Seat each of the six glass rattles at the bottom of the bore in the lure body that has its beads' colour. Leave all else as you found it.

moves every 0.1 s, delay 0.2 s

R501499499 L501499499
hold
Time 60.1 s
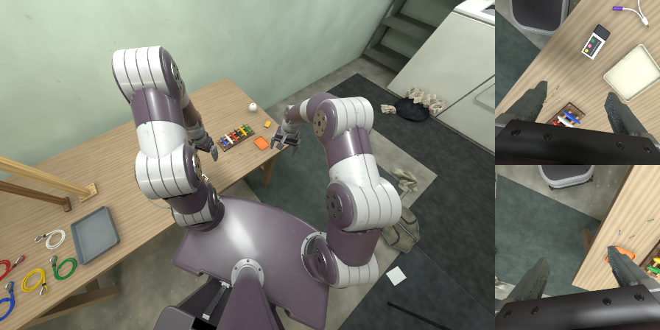C563 R542671358500600500406500534094e548566308 L452667347500600500406500535094e458548316

Re500502500 Le499496507
hold
L500499499
R500500498
R500496498 L501499499501499500460
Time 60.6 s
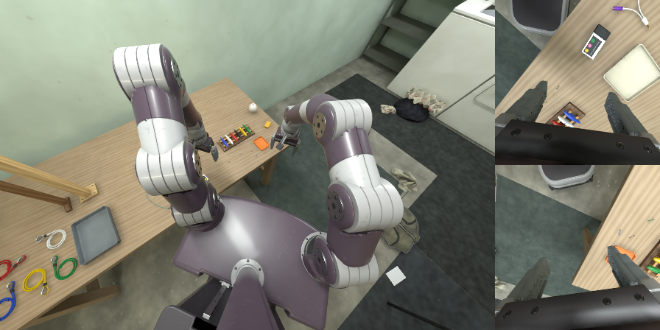C563 R542672358500600499406500534094e548567308 L452668348500600499406500535094e458548318

R502489497 L504499501502496499460
R507479493 L508500504504490498460
R517468482 L514502510507480497468
R528464471 L519506514510473497500
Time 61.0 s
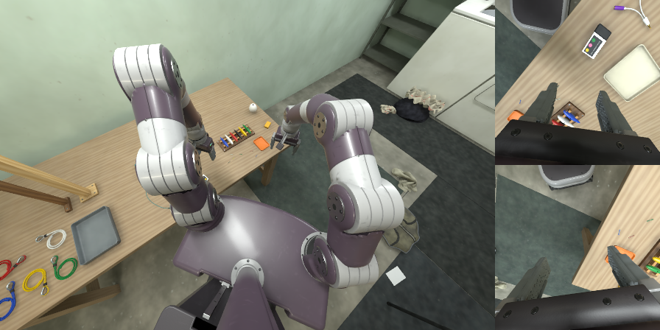C563 R543669357500600500406500534094e549564305 L453668348501600501405501531053e458548317

R538474462 L523512517513470501500
R543487457 L525519518514469506500
R545495455 L527524521516470512500
R543499458 L523530521517469522500
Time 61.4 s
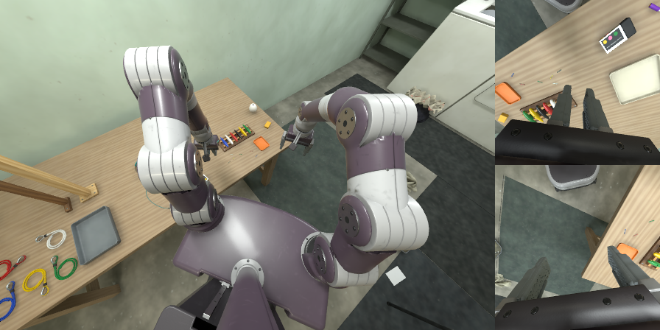C563 R555657345500600501406499534094e556552293 L461672355499599516400501493022e464550326

R533500467 L524529520518472525500
R520499478 L526527519520474524500
R509499488 L526527518521473521500
L525528518521472516500
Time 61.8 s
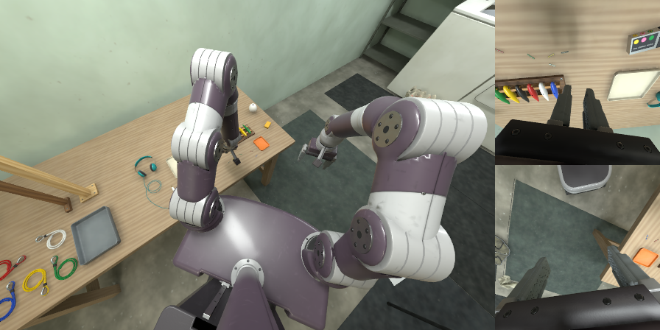C563 R570657330499600500406499534094e562547284 L471684364462587531415480451022e494568339

L525529519520469510500
L525530519519468505500
L522528516516470501500
L518525513512475498500
